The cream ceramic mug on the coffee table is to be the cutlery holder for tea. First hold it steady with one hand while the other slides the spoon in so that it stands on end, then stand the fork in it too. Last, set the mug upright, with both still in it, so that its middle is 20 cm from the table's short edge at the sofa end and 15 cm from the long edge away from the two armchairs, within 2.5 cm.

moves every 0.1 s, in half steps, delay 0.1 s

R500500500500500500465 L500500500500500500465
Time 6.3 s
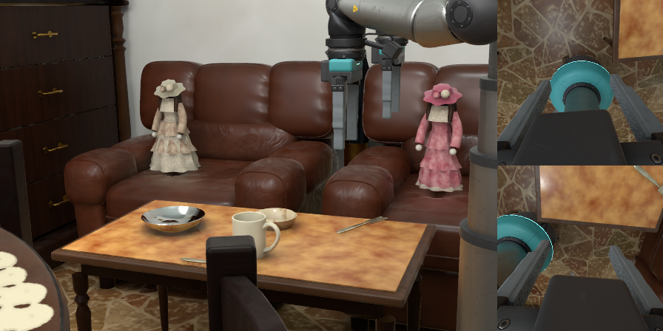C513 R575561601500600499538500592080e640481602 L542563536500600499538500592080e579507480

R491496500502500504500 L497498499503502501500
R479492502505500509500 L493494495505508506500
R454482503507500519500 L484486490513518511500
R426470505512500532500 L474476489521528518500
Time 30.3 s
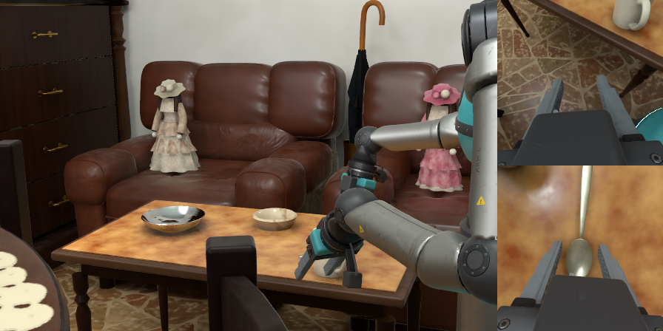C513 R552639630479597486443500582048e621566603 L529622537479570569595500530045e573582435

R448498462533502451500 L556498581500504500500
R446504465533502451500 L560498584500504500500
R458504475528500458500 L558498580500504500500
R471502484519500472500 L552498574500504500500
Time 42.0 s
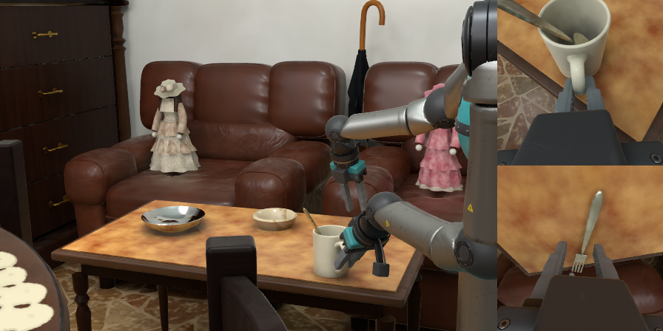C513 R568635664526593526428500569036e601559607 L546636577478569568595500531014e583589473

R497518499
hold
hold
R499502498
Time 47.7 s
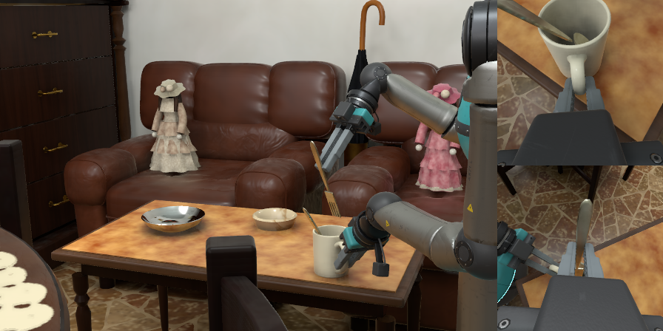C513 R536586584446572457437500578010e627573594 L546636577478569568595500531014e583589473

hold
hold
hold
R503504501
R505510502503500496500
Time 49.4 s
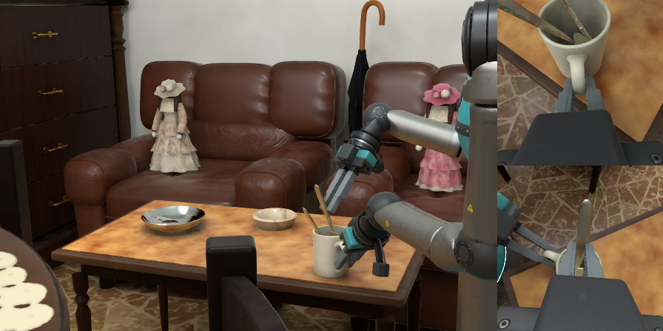C513 R538609585448574458437500578010e632577587 L546636577478569568595500531014e583589473

hold
hold
R500502500
R500506500
R500508500
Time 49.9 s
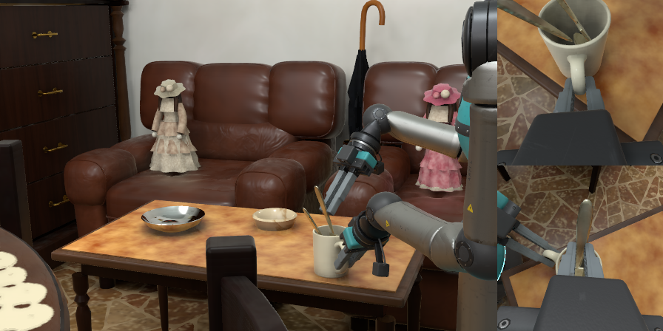C513 R538610586448574458438500578010e632577587 L546636577478569568595500531014e583589473

R501510502
R503510501
R502510499
R500510500
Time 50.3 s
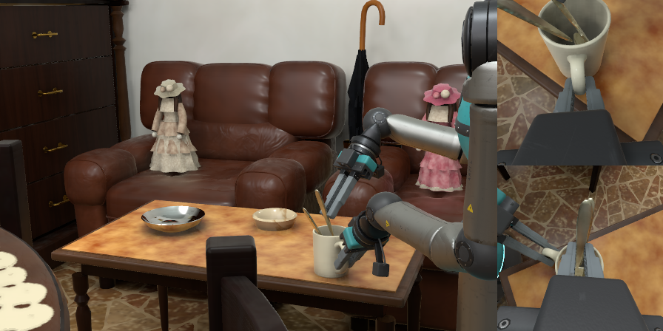C513 R539612586448574458437500578010e633578587 L546636577478569568595500531014e583589473

R501510502
R501510502
R501512502499498498500
R500510500
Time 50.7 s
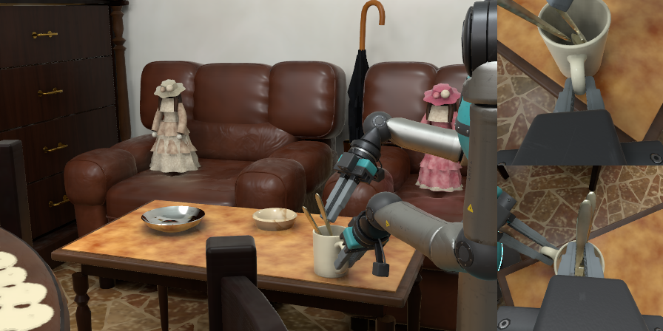C513 R539615586448574457437500578010e632578586 L546636577478569568595500531014e583589473

hold
hold
hold
R502500499500500500526
hold
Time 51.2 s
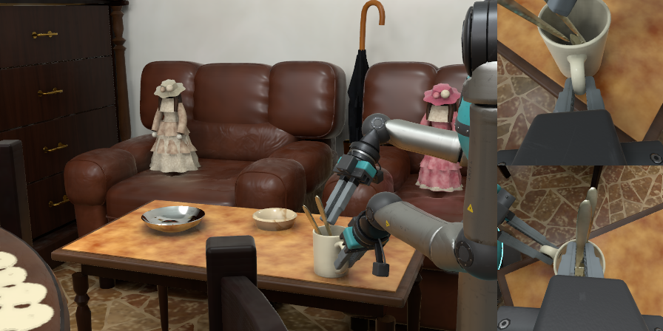C513 R539615586448574457437501577010e632578586 L546636577478569568595500531014e583589473

hold
hold
hold
hold
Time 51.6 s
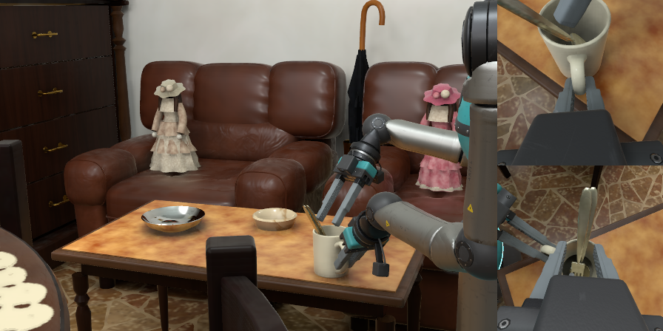C513 R539615586448574457437501577036e632578586 L546636577478569568595500531014e583589473

R501496502
R505490504
R509480509
R516466514
R525456518
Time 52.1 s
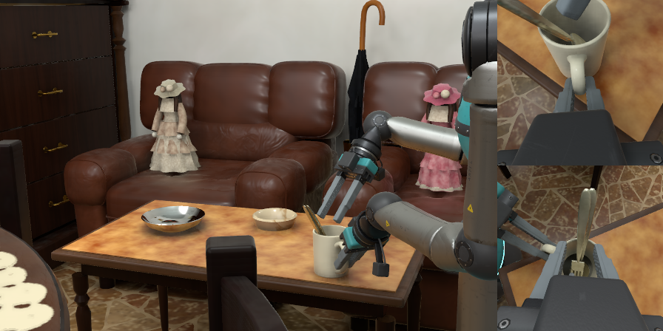C513 R540613587448574457437501578036e633577587 L546636577478569568595500531014e583589473

R532450522e522484511
R540446524e528482510
R551446525e537478510
R547458521 Le486502494
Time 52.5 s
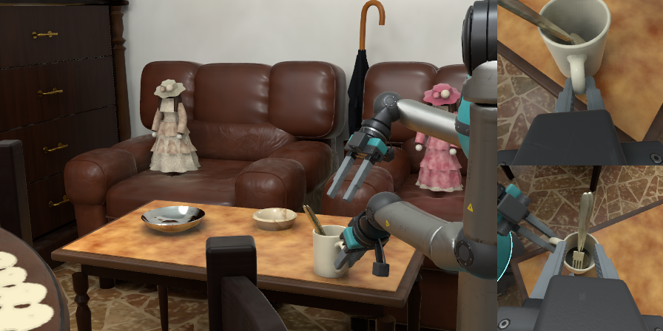C513 R548601592448574458437500578036e640572591 L546636577478569568595500531014e583589473

R523480510 Le460502487
Le442498483
Le434494485
Le433490488
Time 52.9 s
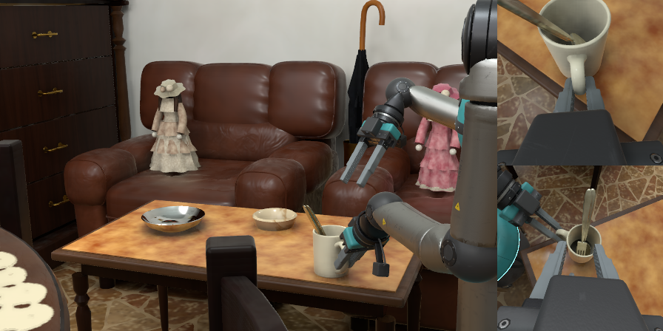C513 R553597595448574457437501578036e642571591 L546636577478569568595500531014e572589470

L503500501e433488492
Le435484496
R502498499 Le437482501
R523484509 L500498500
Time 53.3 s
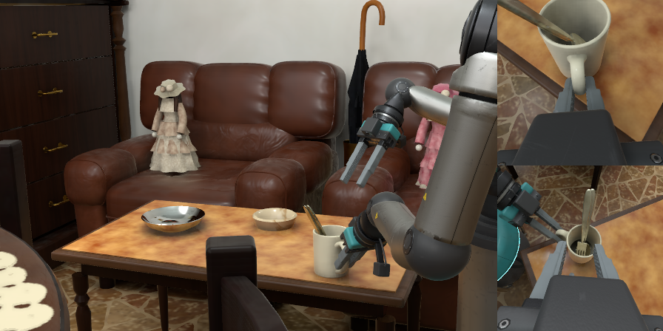C513 R553597595448574457437501578036e642571591 L546636577477569568595500532014e559586469

R546466519 L500492500
R546464519 L501480502e487494500
R531476511 L499468507e484492504
R516488505 L500466527502504499500e488494520
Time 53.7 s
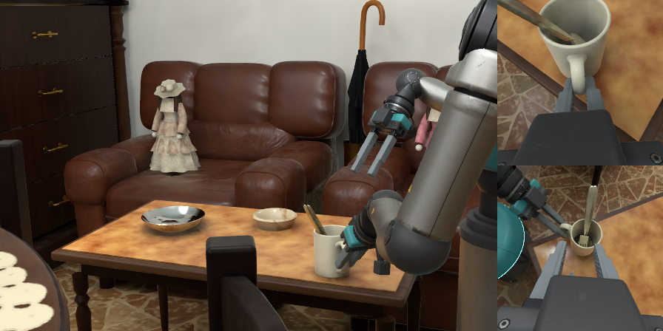C513 R561591598448574458437501578036e647568591 L546634577478570568595500531014e555584470

R505496502 L503470548502506499500e490492541
L498478573504504500500
L495490586504504500500
L493502578503500501500
